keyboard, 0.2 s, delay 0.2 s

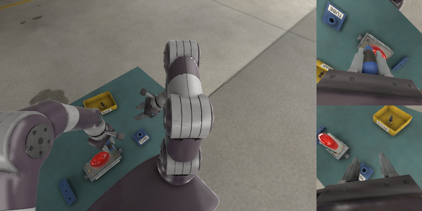R -103 676 429, -73 69 4, 5 -1 100, 50. L -220 661 250, 2 100 -4, -42 -3 -91, 30. Base. Camera 854, 0 82 58, 100 0 0

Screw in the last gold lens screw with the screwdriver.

L> w1 q25 x9
